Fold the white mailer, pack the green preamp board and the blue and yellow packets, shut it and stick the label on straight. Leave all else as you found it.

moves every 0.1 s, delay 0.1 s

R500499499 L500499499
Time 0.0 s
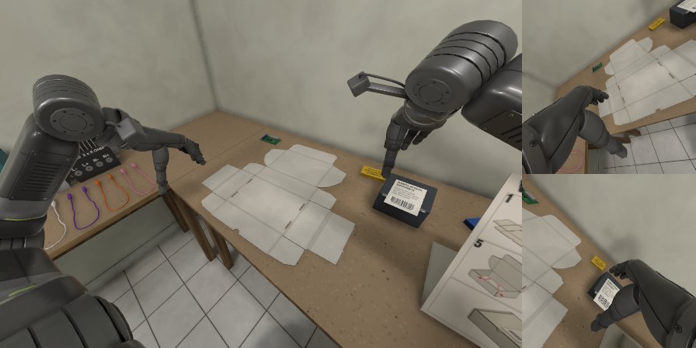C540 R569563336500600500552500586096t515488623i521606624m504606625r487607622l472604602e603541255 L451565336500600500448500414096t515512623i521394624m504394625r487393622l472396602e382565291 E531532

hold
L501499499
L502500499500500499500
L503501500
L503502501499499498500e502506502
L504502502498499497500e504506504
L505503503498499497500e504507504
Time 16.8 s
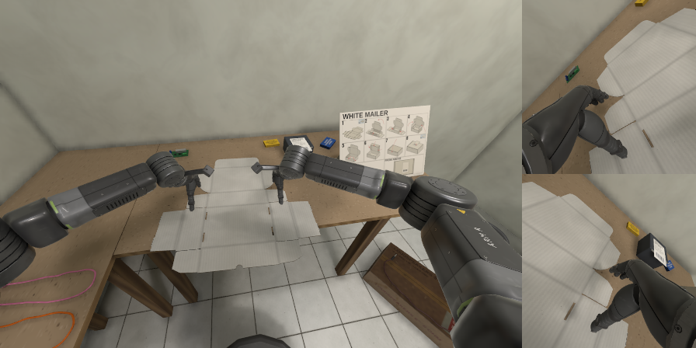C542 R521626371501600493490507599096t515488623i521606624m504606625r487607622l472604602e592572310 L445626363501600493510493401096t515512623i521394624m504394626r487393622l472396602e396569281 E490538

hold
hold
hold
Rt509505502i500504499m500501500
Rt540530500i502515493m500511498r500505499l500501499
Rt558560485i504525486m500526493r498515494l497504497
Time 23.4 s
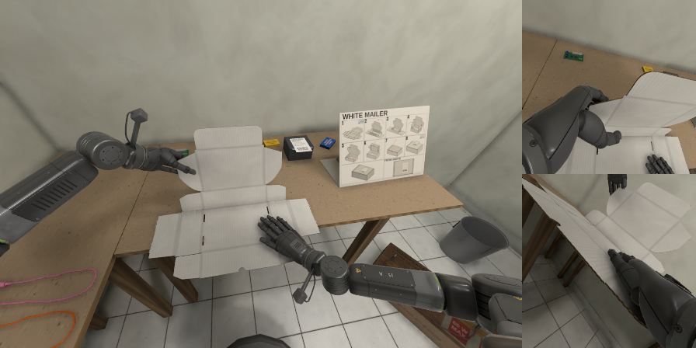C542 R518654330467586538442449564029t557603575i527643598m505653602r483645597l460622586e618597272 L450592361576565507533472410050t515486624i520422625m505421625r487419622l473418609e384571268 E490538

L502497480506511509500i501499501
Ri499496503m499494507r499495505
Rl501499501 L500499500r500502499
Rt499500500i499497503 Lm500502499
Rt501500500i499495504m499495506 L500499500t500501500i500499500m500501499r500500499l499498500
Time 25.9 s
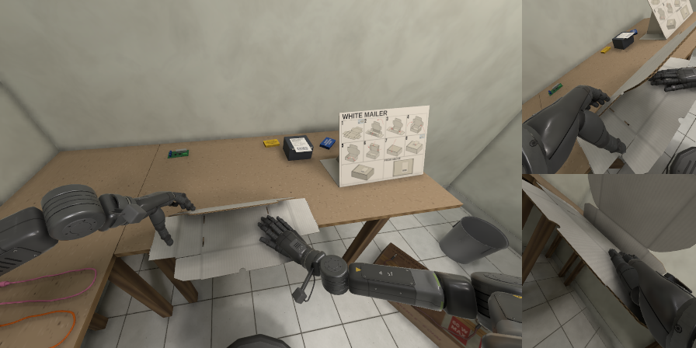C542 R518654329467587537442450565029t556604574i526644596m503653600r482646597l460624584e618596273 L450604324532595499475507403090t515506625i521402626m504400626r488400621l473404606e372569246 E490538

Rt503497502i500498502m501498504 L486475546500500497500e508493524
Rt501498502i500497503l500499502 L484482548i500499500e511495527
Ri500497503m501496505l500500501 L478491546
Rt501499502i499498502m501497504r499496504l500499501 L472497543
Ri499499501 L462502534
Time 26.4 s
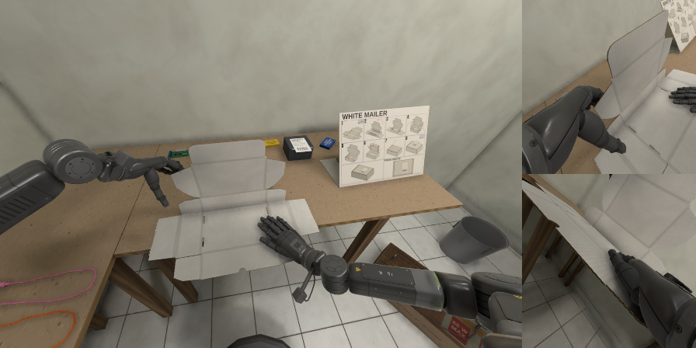C542 R518654329467587537443450565029t556604574i527643598m504652602r483644598l460623585e618596273 L441594346535594499475508403090t515506625i521401625m504400626r488400621l473404606e376566257 E490538

Rm500499502r499497504 L456505524
Rr499496504 L464504514
Ri500499500r499497503 L482502506
Ri500499500m501499501
Rt501499501i500499499
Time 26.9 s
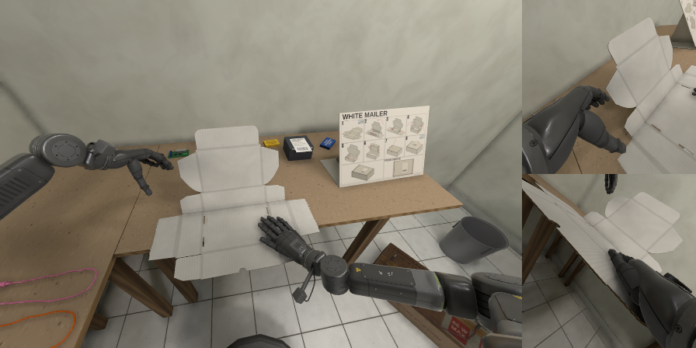C542 R518654329467587537443450565029t556604574i526643598m504653603r482644598l460622585e618596273 L426596355536593499476509403090t515506625i521401625m504400626r488400621l473404606e378567260 E490538

Ri500500498
Ri500501497
Rt500499502i500501496l500500501
Ri500502495 L501500502
Ri501503494r499497504 L501500503
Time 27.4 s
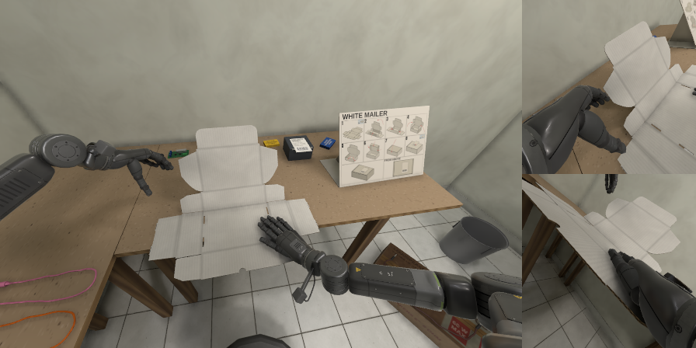C542 R518654329467587537442450565030t556604574i527644596m504654601r482645597l460623585e618596273 L426596355535594500476509403090t515506625i521401625m504400626r488400621l473404606e377567260 E490538

Rt501498502i500500499l501500500
Rt502498502i500498503
Rt501498502i500496506m500497503
Ri500498504m500497503l500500499
R503502500496499497500i500498503 L500502495
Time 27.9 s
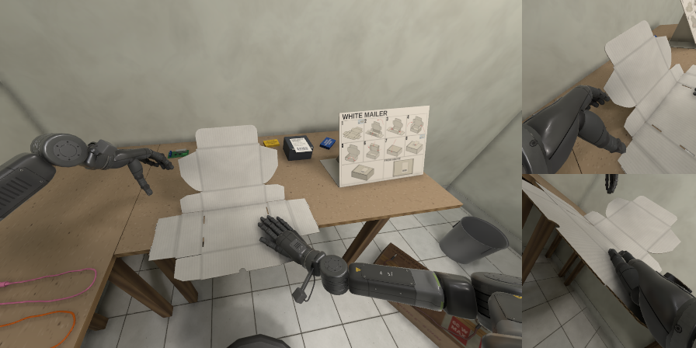C542 R518654329467587537443451565030t556604574i527644596m505654601r483645597l461624584e618596273 L427596355535594500476509403090t515506625i521401625m504400626r488400621l473404606e378567260 E490538

R506485499492496493500t500498502i500499502l500499501 L499507478501501501500
R508468496489493489500t500499502r499497503 L497513461502504503500
R503456490492492491500i500501500r499498502e511451526 L500522452506513507500
R495455482496492497500t500501499m500501499r500502498e508464514 L504529452510522512500e487500463
R486461475502494504500m500502498r501503497 L508534455511527515500
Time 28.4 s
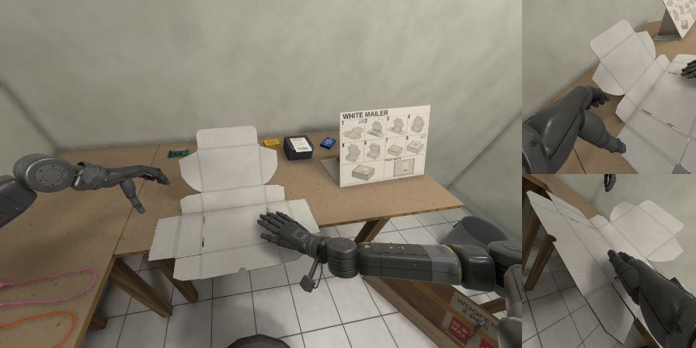C542 R520642326474593525432464564030t556603576i527644597m505651604r482642601l461623585e621582281 L426603340529596501464512407090t515506625i521401625m504400626r488400621l473404606e372567248 E490538

R479466472507495509500 L512533461511528515500
R473473469511496513500 L527531475508528513500
R469475467513496517500 L542525492505528510500
R468477467514497518500e491537481 L553517509500525507500
R470479469514497518500e488537481 L554510518498521505500
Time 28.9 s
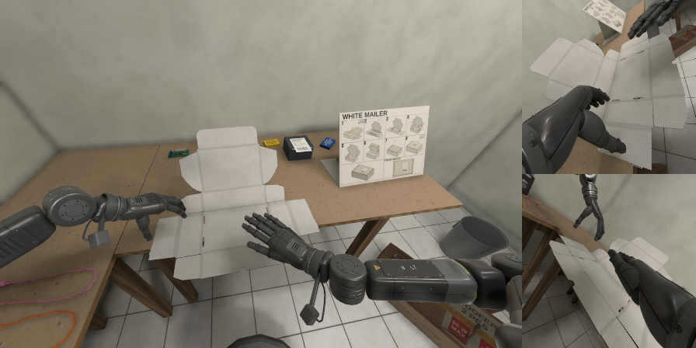C542 R507626312455582536436442551030t556603575i527644597m505653602r483645598l461623585e622585277 L438618328509599507423512437090t515506625i521401625m504400626r488400621l473404606e372571244 E490538

R480486479510498512500 L538504515498513503500
R492494491
L501499500
hold
hold
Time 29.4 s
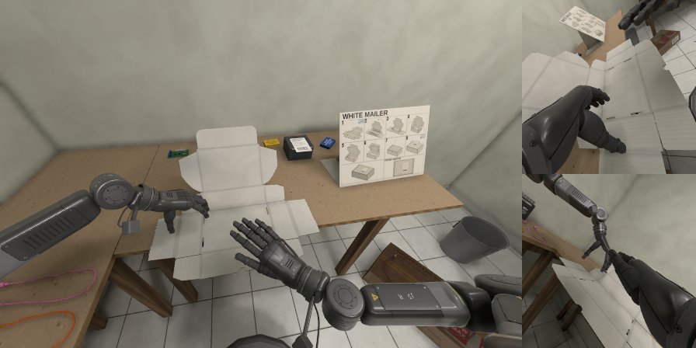C542 R499621305444570543444429543030t556603575i527644597m505653602r483645598l461623585e619595272 L450620332506600504414507450090t515506625i521401625m504400626r488400621l473404606e379576258 E490538

hold
hold
R500501501 L500499499
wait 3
Rt503499501i499498502
Rt518482511i498490510m500494506r500498502
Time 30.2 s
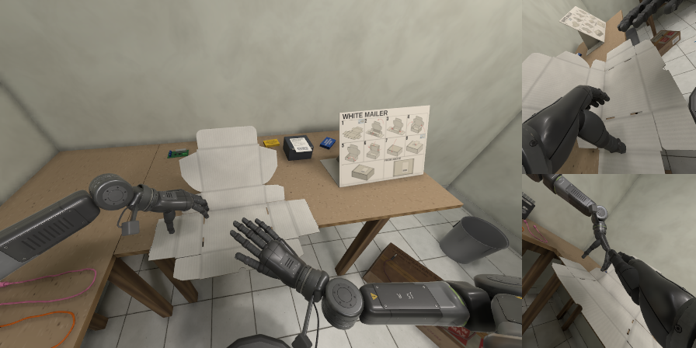C542 R499621305444571543444429543030t556603575i527644597m505653602r483645598l461623585e619595272 L450620332506600504414508449090t515506625i521401625m504400626r488400621l473404606e379576258 E490538

Rt521453529i496480518m499481515r501492508l501497504
Rt499425543i496473520m499466520r503480515l505492510
Rt456411539i496474516m500467516r504473517l509485515
Rt446430520i498482509m500477508r504473514l509485512
Rt459460504i499491504m500486502r502482508l506490507
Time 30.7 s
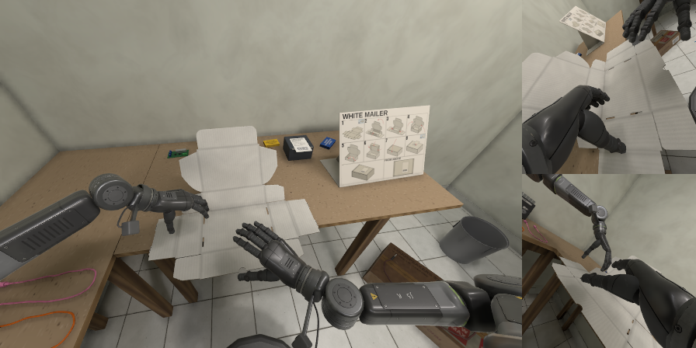C542 R499621305444571543444429543073t562530620i522615620m504621623r485625613l466614595e619596272 L450620332506600504414507449090t515506625i521401625m504400626r488400621l473404606e379576258 E490538

Rt482481497i500496502m500492501l503496503
Rl502497502
R501505500t493506500i500489501m500494500r500494501l501496503 L508503504500504501500
R502515500t495511501i500488501m500489500r500489500l501493504 L525510513499511503500
R503525500t496512501i500488501m500488500r500488500l500493504 L538518519498516504500e532508542
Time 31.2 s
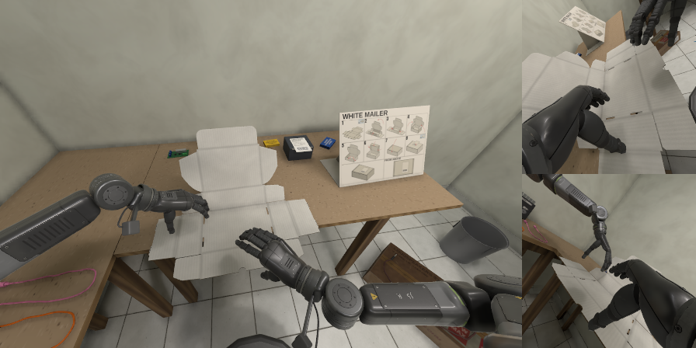C542 R500622305444571543444429543096t519490624i521603625m504605625r487606621l472603603e619596272 L451621333506600504413507451090t515506625i521401625m504400626r488400621l473404606e380576259 E490538

R503529500t499512500i500489500m500488500r500488500l500492504 L542523521498517505500
R503524500t500511500i500488500m500488500r500488500l500490504 L532525516499513504500
R501513499t500511500i500489500m500488500r500488500l501489502 L518526508500507502500
Rt500504500i500495500m500494500r500494500l501489501 L504524502
Rt500503500i500497500m500495500r500495500l500496500 L496518499
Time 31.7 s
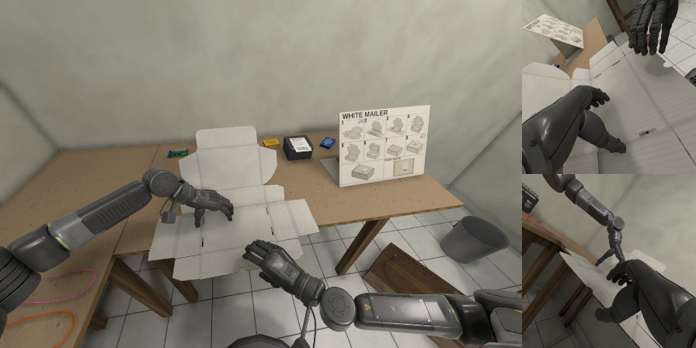C542 R500633305444571543444429543059t515509625i521582625m504585625r488585621l472588609e618600266 L466632340500600500404500472090t515506625i521401625m504400626r488400621l473404606e395581275 E490538

Rt500503500m500496500r500497500l500498500 L494511499
Rm500497500r500497500l500499500
Rt500506500i500496500 Lm500502500
Rt500501500i500499500 L497507499499500501500
Lm500503501
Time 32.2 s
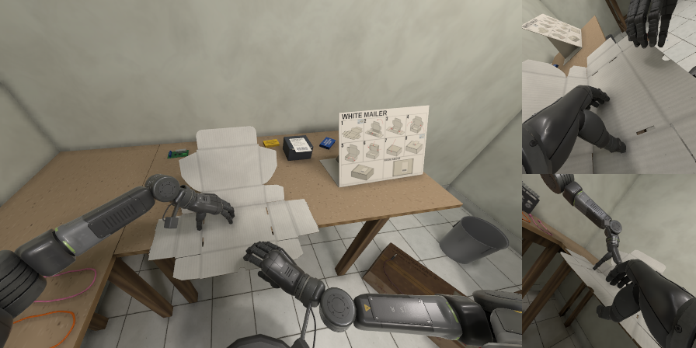C542 R500633306444570543444429543050t515514625i521579625m504580625r488580622l473582609e617600267 L465636341501600501404501472090t515506625i521401625m504399625r488400621l473404606e395584275 E490538

Ri500502500
Ri500501500
Lm500504501
R498498501
Lt499500499
hold
Lm499505502
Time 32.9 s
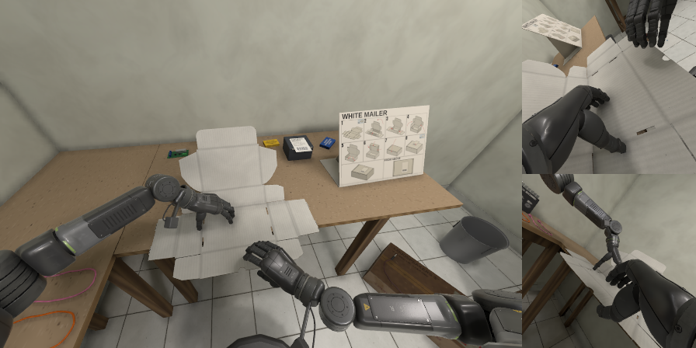C542 R500633306444570543444429543050t515514625i521579625m504580625r488580622l473582609e617600267 L466636341501600501404501472091t515506624i521401625m504399625r488400621l473404606e395583275 E490538

hold
R500500501
R502504509 Lm500506502
R504507518 Lt500499501
R503497518
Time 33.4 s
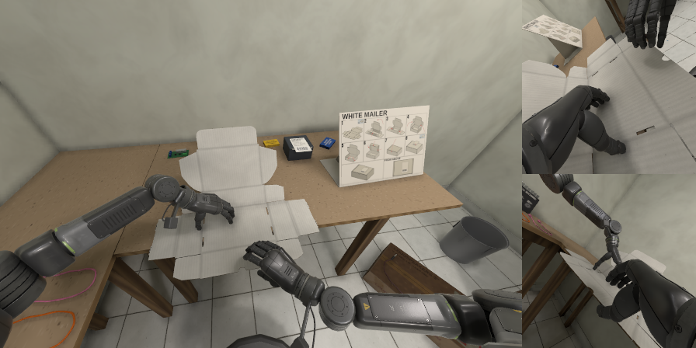C542 R500633307444570543444429543050t515514625i521579625m504580625r488580622l473582609e618600268 L466636341502600502404502472091t515506624i521401625m504399625r488400621l473403606e395584275 E490538

R501481512 Lm500506501
R499472510500502500500e502487515 L496507499m500506501
R497472512500503500500e500488517
R496474516500505500500t498506499 Lt499499500m500507501
R495476520500508500500t497508499 Lm501507501
